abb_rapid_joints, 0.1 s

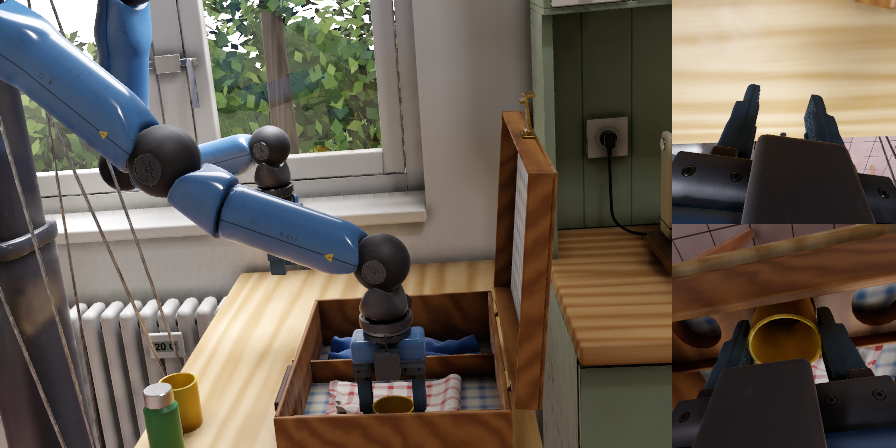R joints -2 41 30 0 -70 80, 631 -196 69, 0 0 -100, -98 -21 0, 60. L joints -3 -19 121 0 -102 1, 317 205 139, 1 0 -100, -3 -100 0, 44. Torso joints 841. Base. Camera 943 -1198 659, -33 90 -28, 94 32 -10
T_ROB_R: MoveAbsJ [-2.0,40.7,29.7,0.0,-70.3,79.7], vmax, fine, tool0;
T_ROB_R: g_MoveTo 59.6;
T_ROB_L: MoveAbsJ [-2.5,-18.9,121.5,0.1,-102.2,0.7], vmax, fine, tool0;
T_ROB_L: g_MoveTo 44.0;
Set_torso [840.6];
Set_base [0.0,0.0,0.0];

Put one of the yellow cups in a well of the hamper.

T_ROB_R: MoveAbsJ [-2.0,41.0,29.0,0.0,-69.9,79.7], vmax, fine, tool0;
T_ROB_R: g_MoveTo 75.6;
